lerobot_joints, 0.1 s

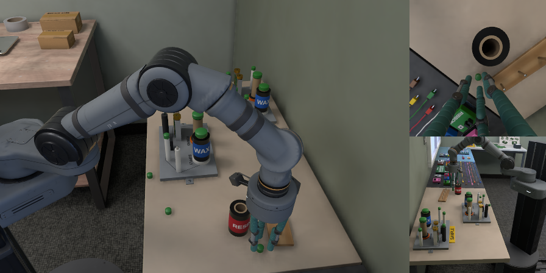R joints 56 -2 48 81 -16 59 -30, 411 -482 38, 0 0 -100, 63 78 0, 31. Torso joints 711. Base. Camera 11 -723 718, 52 58 -62, 75 -66 0
{"j1.pos": 55.9, "j2.pos": -2.5, "j3.pos": 48.2, "j4.pos": 81.1, "j5.pos": -15.6, "j6.pos": 59.3, "j7.pos": -30.3, "grip.pos": 24, "t1.pos": 711.2, "forward.pos": 0.0, "left.pos": 0.0, "turn_left.pos": 0.0}

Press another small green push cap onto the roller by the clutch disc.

{"j1.pos": 55.8, "j2.pos": -2.5, "j3.pos": 48.2, "j4.pos": 81.2, "j5.pos": -15.6, "j6.pos": 59.2, "j7.pos": -30.3, "grip.pos": 24, "t1.pos": 711.2, "forward.pos": -0.2, "left.pos": 0.1, "turn_left.pos": 0.0}
